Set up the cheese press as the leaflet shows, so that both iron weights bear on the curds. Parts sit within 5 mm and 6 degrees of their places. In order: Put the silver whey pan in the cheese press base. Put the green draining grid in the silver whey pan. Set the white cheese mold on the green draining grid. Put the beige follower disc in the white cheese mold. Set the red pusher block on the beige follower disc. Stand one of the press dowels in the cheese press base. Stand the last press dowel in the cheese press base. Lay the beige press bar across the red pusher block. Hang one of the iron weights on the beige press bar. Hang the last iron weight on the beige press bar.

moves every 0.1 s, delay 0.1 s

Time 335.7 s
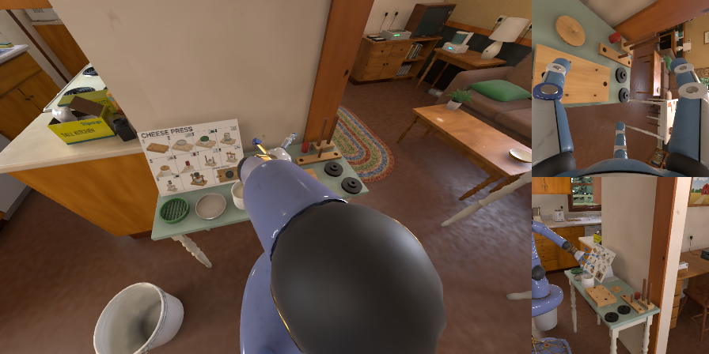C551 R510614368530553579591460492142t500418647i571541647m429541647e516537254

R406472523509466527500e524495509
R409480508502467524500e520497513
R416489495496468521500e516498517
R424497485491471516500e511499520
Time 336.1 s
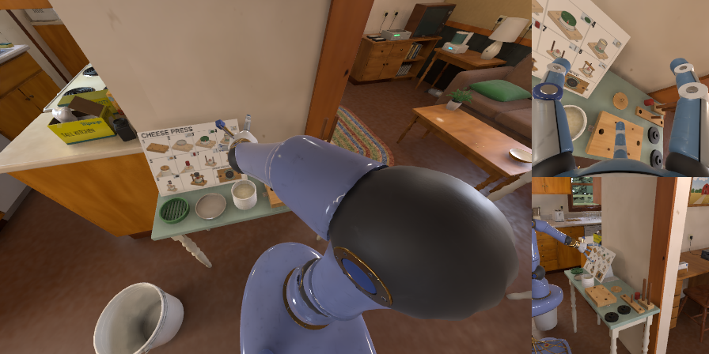C551 R475607373480550584595490529142t500418647i571541647m429541647e524535259

R435506477486474510500e507499522
R446514472484476505500
R457519470483479501500
R470524471482484495500
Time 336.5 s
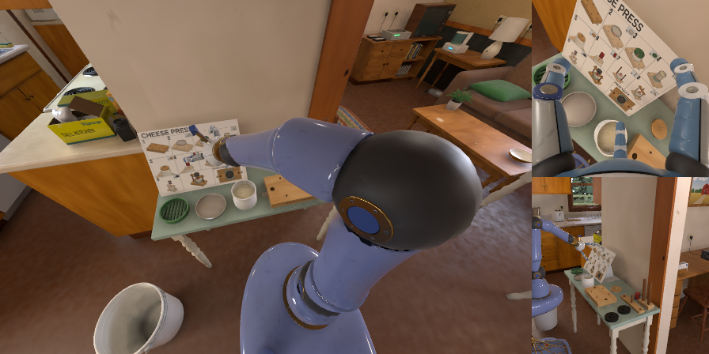C551 R448613362446560559579510561142t500418647i571541647m429541647e527535269

R481528473483488490500e490503518
R490529477486491488500e486504514
R496528480489493487500e485504512
R503526485491496486500e486504510
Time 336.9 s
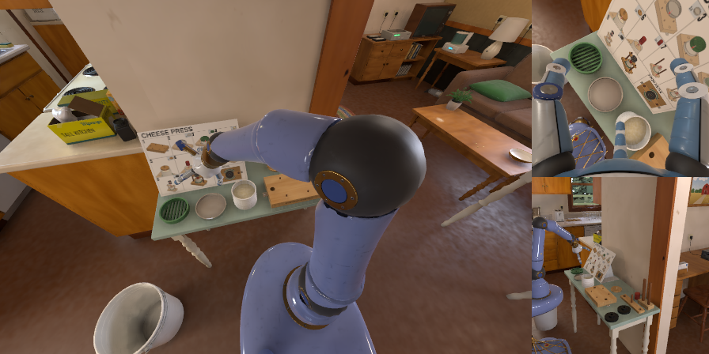C551 R442627350451581532569513571142t500418647i571541647m429541647e521536278

R507522489493497485500e487504508
R509518492495499486500e488503506
R509515495497500488500e489503504
R507511497498500490500e490502503
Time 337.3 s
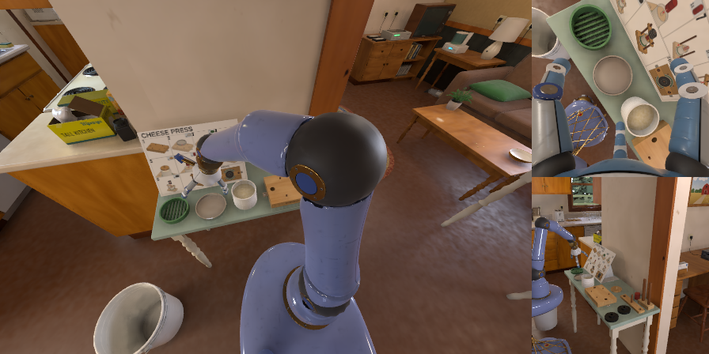C551 R445635346466591525569506572142t500418647i571541647m429541647e517538280

R506507498499500492500
R505504499500500495500
hold
R500501500500500499500
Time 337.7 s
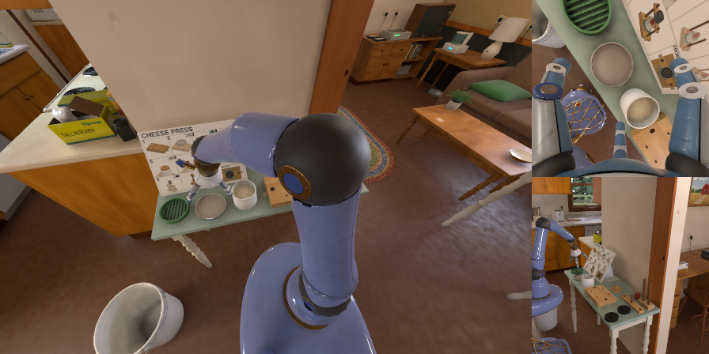C551 R448638345475594524569500572142t500418647i571541647m429541647e514538281

hold
hold
hold
R499494501499500499500
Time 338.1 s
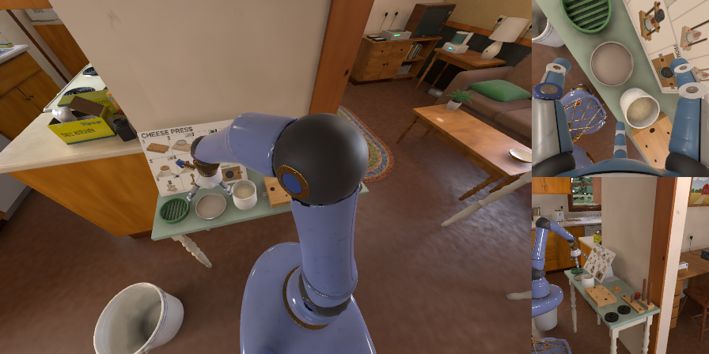C551 R448638345475594524569500572142t500418647i571541647m429541647e514539281

R497490503497500497500
R493492507494500494500
R489496511491501490500
R487501513488501488500
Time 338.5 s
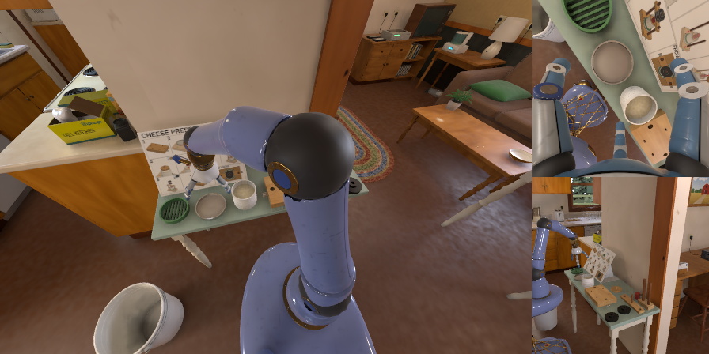C551 R445635348484597516570500572142t500418647i571541647m429541647e509541286

R486507513488500488500
R489524511491500490500
R493542507494500493500
R496552504497500497500
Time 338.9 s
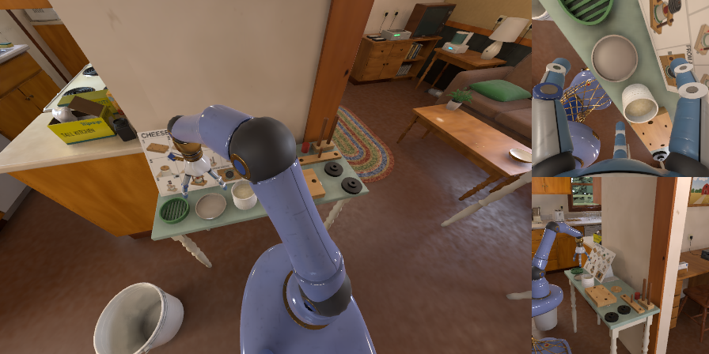C551 R441642352498600503570500572142t500418647i571541647m429541647e499548296

R498553502498500499500
R500549501
R500545500
R500533500
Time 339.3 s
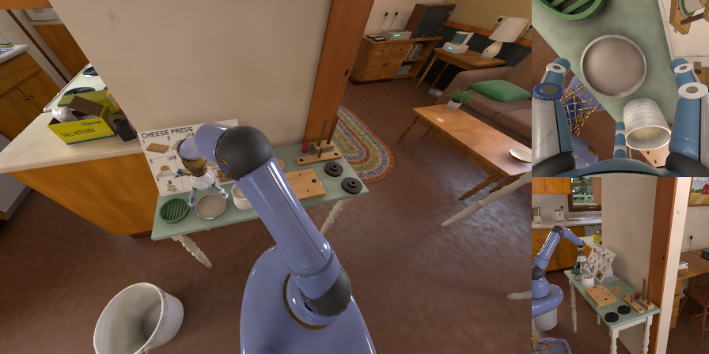C551 R441664352500600499570500571142t500418647i571541647m429541647e491558304

R500521500
R500509500
hold
R500500500
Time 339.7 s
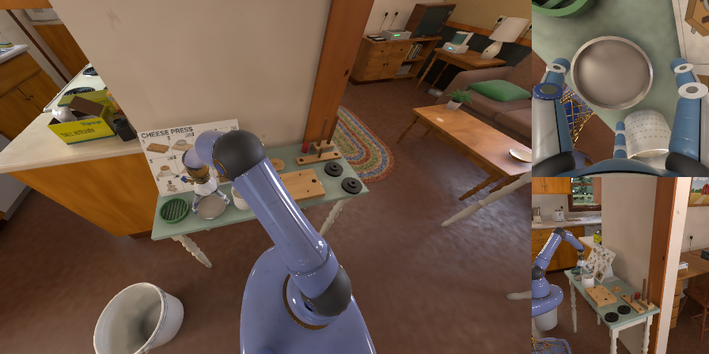C551 R441672352500600500570500571142t500418647i571541647m429541647e488561306

hold
R500500499
R498502496
R495505493501500499500
R495512493
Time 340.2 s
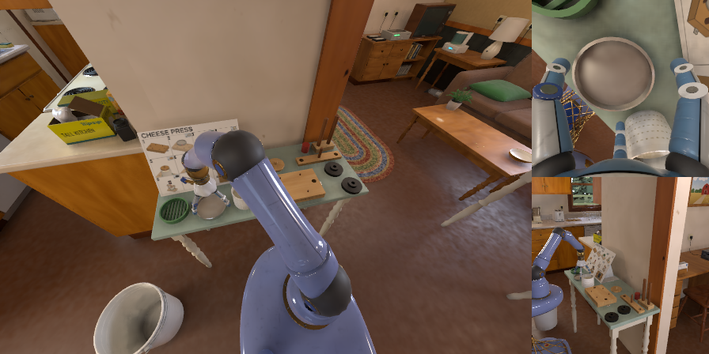C551 R440673351500600500570500571142t500418647i571541647m429541647e488561306

R497517494
R499515498
R500511499
R500505500
